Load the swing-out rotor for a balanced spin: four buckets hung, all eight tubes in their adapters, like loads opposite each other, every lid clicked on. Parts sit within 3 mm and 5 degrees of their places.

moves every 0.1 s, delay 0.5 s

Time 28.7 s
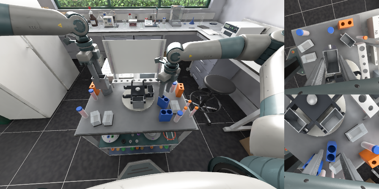C549 R537618351500600500576500565055e618536329 L440594360501600499502501600043e379513298

L558506534501498499500
L556508533501497499500
L550513530
L542516525501498499500
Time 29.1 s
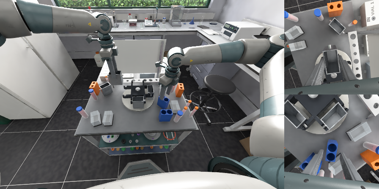C549 R538622350500600500574500567055e620539329 L461596373502600499499501600043e397514312

L531518518
L519519512
L510517507
L503516502
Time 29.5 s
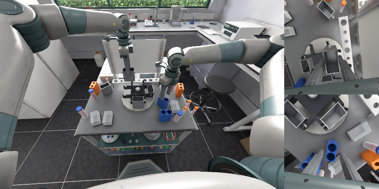C549 R538622350500600500574500567055e619539329 L478598383503600499497502600043e419519321

L501511500
hold
hold
hold
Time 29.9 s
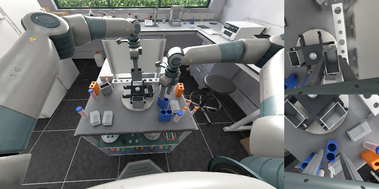C549 R538622350500600500574500567055e619539328 L491605391503600499495501600043e433527326

hold
hold
hold
R498499498 L497499498
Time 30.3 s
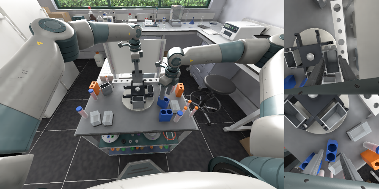C549 R538622350500600500574500567055e619539328 L492608392504600499495501600043e435530327

L497499497
L497498497
L498498498
hold
R499499499
hold
L499499498
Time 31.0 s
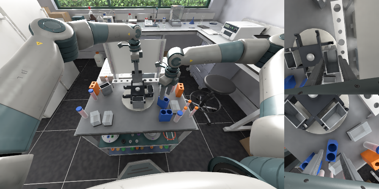C549 R538622349500600500574500567055e619539329 L491609392504600499495501600043e435530327

L499502498501499499500
L499505498
L497505498501499499500
L497504498
L499504498501500502500
L501509498500500504500e517503502
